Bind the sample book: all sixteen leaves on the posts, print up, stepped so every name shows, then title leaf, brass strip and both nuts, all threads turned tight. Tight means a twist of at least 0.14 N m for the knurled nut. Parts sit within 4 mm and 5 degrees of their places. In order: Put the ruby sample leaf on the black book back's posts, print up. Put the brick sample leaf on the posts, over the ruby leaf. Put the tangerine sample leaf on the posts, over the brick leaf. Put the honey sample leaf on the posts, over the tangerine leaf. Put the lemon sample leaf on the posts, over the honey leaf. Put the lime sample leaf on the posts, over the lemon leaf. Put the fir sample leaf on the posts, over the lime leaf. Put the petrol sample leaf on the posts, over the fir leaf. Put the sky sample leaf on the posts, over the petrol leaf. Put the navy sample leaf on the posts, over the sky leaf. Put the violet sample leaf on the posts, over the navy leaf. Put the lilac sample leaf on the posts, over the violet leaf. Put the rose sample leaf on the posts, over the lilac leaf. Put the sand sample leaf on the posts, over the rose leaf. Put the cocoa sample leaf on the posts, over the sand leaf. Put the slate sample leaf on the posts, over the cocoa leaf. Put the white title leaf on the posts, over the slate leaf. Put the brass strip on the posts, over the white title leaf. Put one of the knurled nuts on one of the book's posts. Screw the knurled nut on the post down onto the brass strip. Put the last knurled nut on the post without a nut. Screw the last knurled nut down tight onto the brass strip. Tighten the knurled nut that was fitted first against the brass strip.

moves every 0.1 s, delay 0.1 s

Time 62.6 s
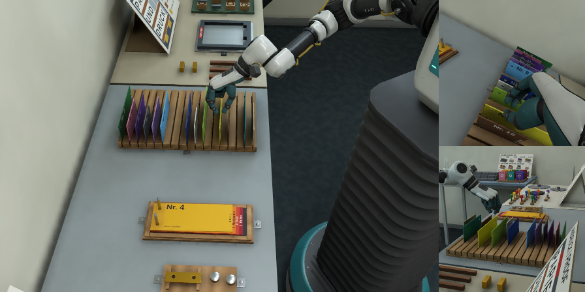C547 R501730501492596474400493504009t514535624i523559625m507559625r490540566l479539559e598677556

R500499499
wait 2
B499499500
B496493500
B491485500
B487479499
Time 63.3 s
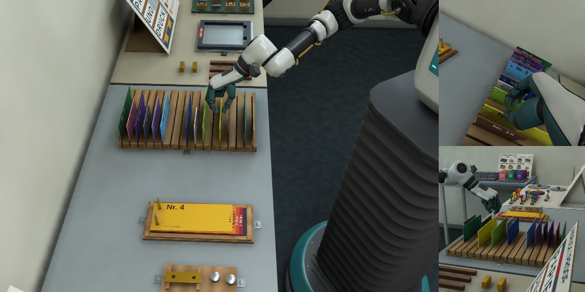C547 R501729502492597475400493505009t514535624i523559625m507559625r490540566l479539559e598677556

B485476499
B486478499
B490484500
B496493500
hold
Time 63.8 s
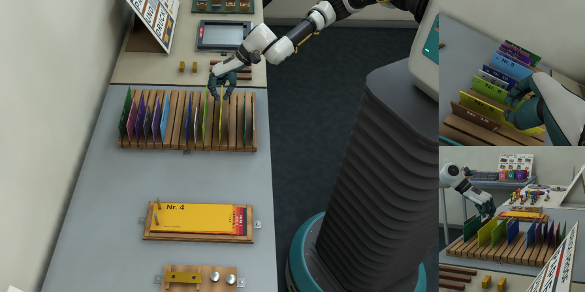C547 R503730517492596474400493505009t514535624i523559625m507559625r490540566l479539559e599677569

hold
hold
hold
hold
hold
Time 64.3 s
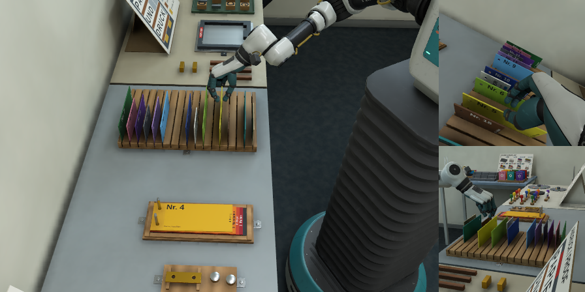C547 R502730515492596475400493505009t514535624i523559625m507559625r490540566l479539559e599677570

hold
hold
hold
hold
R500505500
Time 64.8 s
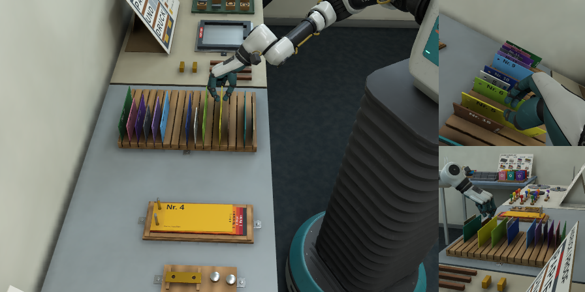C547 R502730515492596475400493505009t514535624i523559625m507559625r490540566l479539559e599677570

R500512500
R500516499
R500516499
R500515499
R500512499
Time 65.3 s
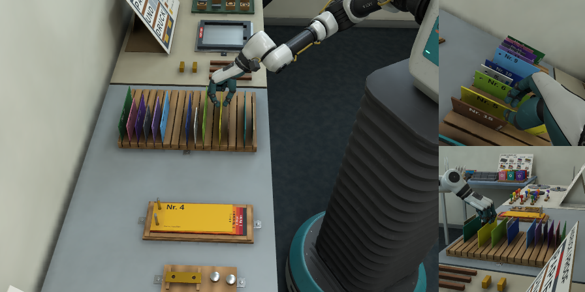C547 R502737516492596475400493505009t514535624i523559625m507559625r490540566l479539559e602684565

R500506499
hold
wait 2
Rt501504500i500495500m500495500
hold
Ri500495500m500495500
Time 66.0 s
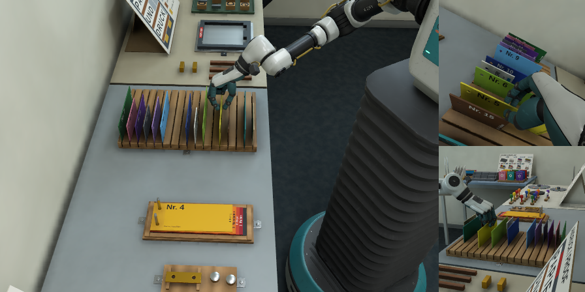C547 R502739516492596475400493505007t515536624i524558625m507558625r490540566l479539559e603688562

Rt500503500i500495500m500495500
R500493499t500503499i500498499m500498499
R500484499t501511496i499496497m499496497r500501498l500500498
R500473496t502518492i498493496m499494495r500500497l501500497
R500464490500500499500t502518493i498492497m499492496r500500497
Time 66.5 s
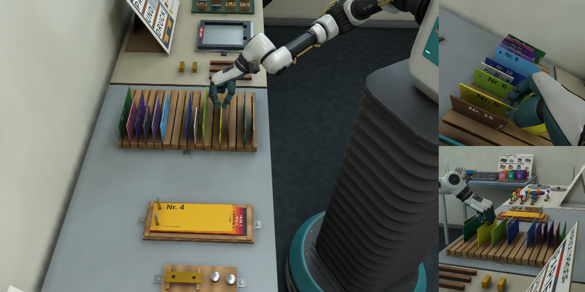C547 R502737516492596475400493505000t515539624i524553625m506553625r490540565l478539559e602685564

R499460477500500498500i498491497r500500497l501501497
R498461460500500497500r500500497
R496467451500502496500r500500497l500500498
R495474449499505492500r500500497l500500498
R493481452499509488500
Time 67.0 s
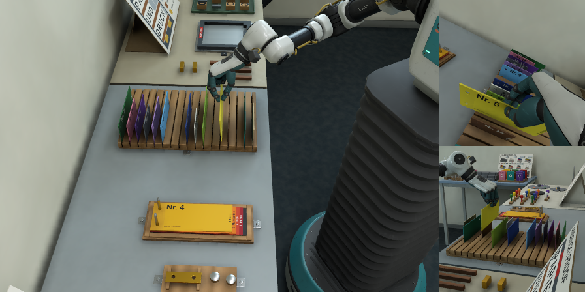C547 R501719502495597474400497506000t515540623i524553625m506553625r490540560l479540555e595691556

R489487455498515481500r500501497l500501498
R485493458496520475500
R482498459494523472500
R481501460492524473500r499501499l500501499
R482504460490525475500
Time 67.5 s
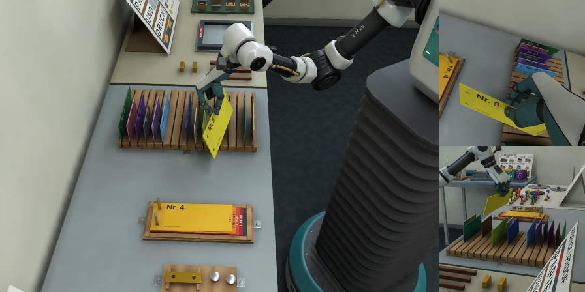C547 R496713479521591465411532532000t515540623i524553625m506553625r491541557l479541552e576700509

R483507460488525476500
R484511460486526478500r500502499
R486513460485526480500
R488517461484527482500
R490519462482527484500
